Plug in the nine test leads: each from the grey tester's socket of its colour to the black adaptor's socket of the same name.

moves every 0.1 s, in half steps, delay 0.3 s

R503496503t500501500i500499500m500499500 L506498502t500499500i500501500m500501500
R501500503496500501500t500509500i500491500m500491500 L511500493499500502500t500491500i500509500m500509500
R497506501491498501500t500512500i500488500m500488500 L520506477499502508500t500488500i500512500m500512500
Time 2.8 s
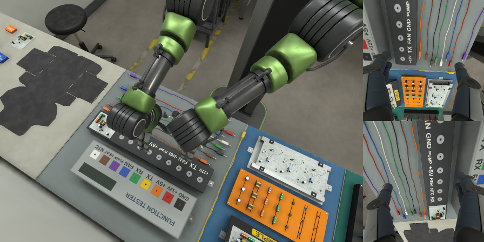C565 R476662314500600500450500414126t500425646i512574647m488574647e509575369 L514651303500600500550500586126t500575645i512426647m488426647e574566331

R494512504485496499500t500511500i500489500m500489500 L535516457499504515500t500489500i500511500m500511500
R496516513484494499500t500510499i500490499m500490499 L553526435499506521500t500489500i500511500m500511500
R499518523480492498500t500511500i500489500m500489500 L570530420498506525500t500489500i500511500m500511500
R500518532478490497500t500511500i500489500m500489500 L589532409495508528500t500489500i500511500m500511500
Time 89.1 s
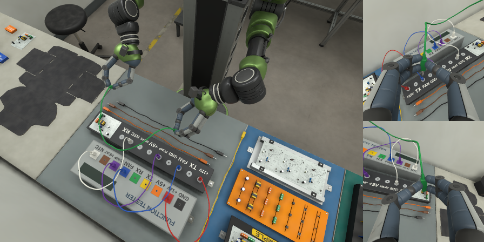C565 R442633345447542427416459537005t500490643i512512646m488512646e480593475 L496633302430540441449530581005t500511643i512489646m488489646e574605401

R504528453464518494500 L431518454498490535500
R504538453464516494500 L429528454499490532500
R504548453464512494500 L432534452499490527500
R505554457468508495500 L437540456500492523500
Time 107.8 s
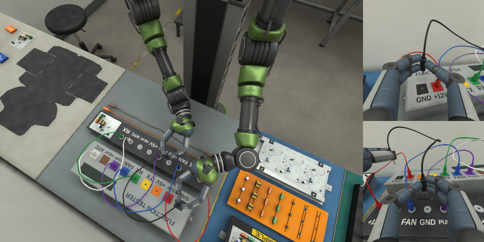C565 R489666293457508410410500544005t500490643i512512646m488512646e467612415 L500653254435508425425503566005t500510643i512488646m488488646e561612362

R499542502e500544500 L499542502e500544500
R499550502e500552500 L499550502e500552500
R499546502e499550502 L499546502e499550502
R499530502e499534502 L499530502e499534502
hold
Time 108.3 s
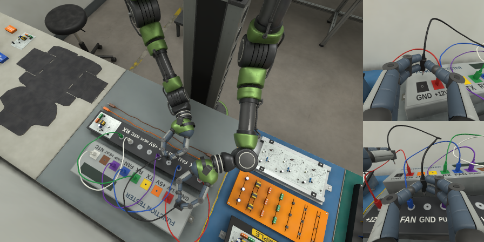C565 R489671293457508410410500544005t500490643i512512646m488512646e468617415 L500658254435508425425503566005t500510643i512488646m488488646e561617362

hold
L501500504
hold
hold
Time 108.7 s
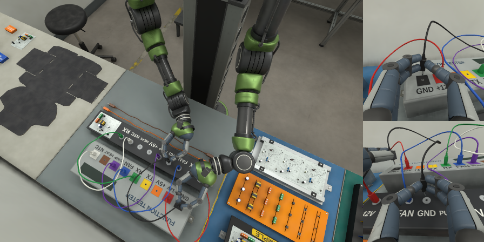C565 R489676293457508410410500544005t500490643i512512646m488512646e467622415 L500663254435508425425503566005t500510643i512488646m488488646e561622362

hold
hold
hold
R499506504 L497506501
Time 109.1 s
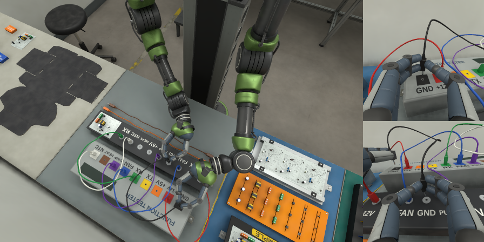C565 R489676293457508410410500544005t500490643i512512646m488512646e467622415 L500663254435508425425503566005t500510643i512488646m488488646e561622362

R496512505 L497512503499500497500
R496516505 L497514503
R497514503 L499514504
R499514502 L499514502t500478488i500520490
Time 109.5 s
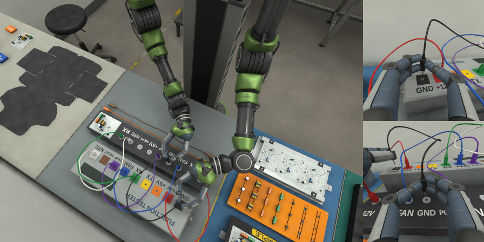C565 R489677293457508410410500544005t500490643i512512646m488512646e468622414 L500664254435508425425503566005t500510643i512488646m488488646e561622362

R499516502 L499516502
R499518502 L499518502
R499522502 L499522502
R499526502 L501526503
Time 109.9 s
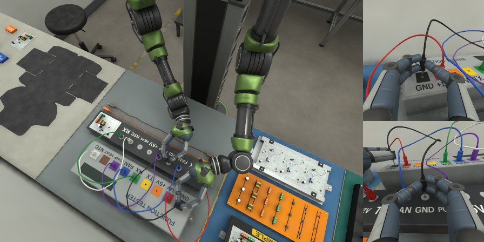C565 R488679294457508410410500544005t500490643i512512646m488512646e468621413 L500666254435508425425505566005t500510643i512488646m488488646e561622361

R499528502 L501530503t500477487i500522489m500520490
R499532504 L499530502t500474485i500525488m500523489
R499530502 L499530502t500471482i500527486m500525487
R499528502t500529482i500472484m500472484 L499528502t500469480i500528485m500526486
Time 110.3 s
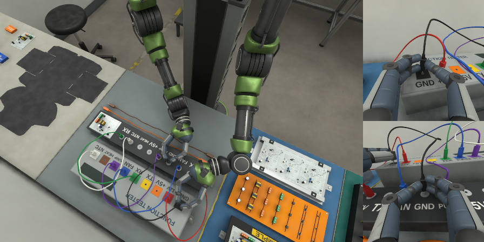C565 R488683294457508410410500544005t500490643i512512646m488512646e470621409 L500670255435508425425505566005t500510643i512488647m488488646e560621358

Rt500530480i500473485m500473485
R497524503505500498500 Lt500470480
L499520502
hold
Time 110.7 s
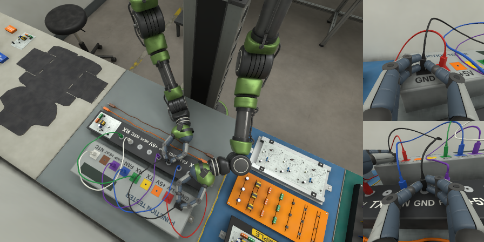C565 R488684294456506410410501544005t500490643i512512646m488512646e471620406 L500672255434508425425505566005t500510643i512487647m488488646e560621356

hold
hold
hold
R499518504t500519490i500483492m500482492 L500518500t500481490i500518492m500517493
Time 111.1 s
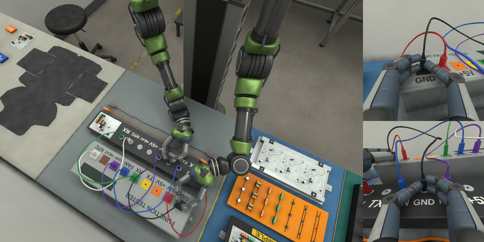C565 R488684294456506410410501544005t500490643i512512646m488512646e471620406 L500672255434508425425505566005t500510643i512487647m488488646e560621356

R499514504t500503499i500497499m500497499 L500516500t500497499i500503499m500503499
R497512503t500499500i500501500m500501500 L500512500t500501500i500499500m500499500
R497508503t500497500i500502500m500502500 L500508500t500502500i500498500m500498500
R500504506t500497500i500503500m500503500 L503500503t500503500i500497500m500497500
R502498511 L506494508
R508494524m500503500 L514490520m500496500
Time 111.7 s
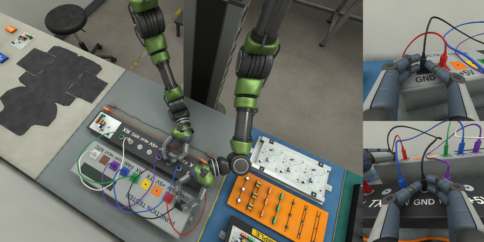C565 R489685294456507410410500544008t500488643i512514647m488514647e471621407 L500672254434509425425505566009t500512644i512486647m488487646e560621357

R515490541t500501500m500503500 L527486533
R529480568 L546476557i500499500
R538470586500498500500 L561468575t500502501
R534468582506492506500t500498501i500501500m500501500 L561466575498504493500t500503501
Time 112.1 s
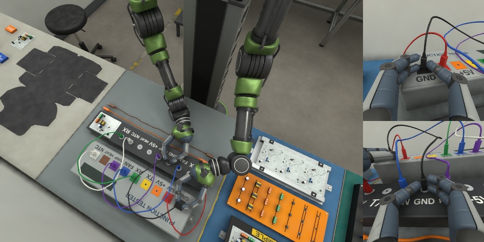C565 R489684295456509410410500544013t500486643i512516647m488516647e469621411 L501671255435509425425505566014t500514644i512483647m488484646e561622361

R521470567515482512500t500496502i500502500 L551472565496508486500t500504502m500499501
R508474554520476516500t500495502 L544476554495512477500t500503501
R500474549524472517500 L540482548495514473500
R493474550525470519500 L536484547496514471500
